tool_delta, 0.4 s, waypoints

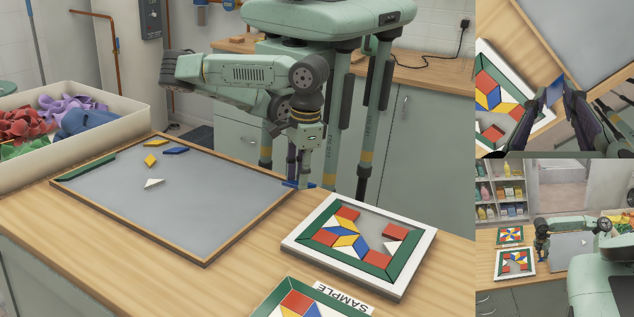R 149 496 870, 0 100 1, -26 -1 97, 30. Base. Camera 576, 1 46 89, 100 -1 0

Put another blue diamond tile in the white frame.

R416360505501499511496 B500500500
